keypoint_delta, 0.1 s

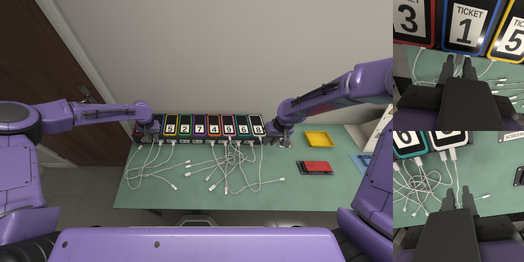R 335 590 350, 0 100 0, 100 0 -2, 18. L -224 650 409, 0 100 1, 100 0 -1, 21. Base. Head 0 55. Camera 1542, 0 82 57, 100 0 0

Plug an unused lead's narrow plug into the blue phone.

R500500499 L500499499505501500495501500 B500500500
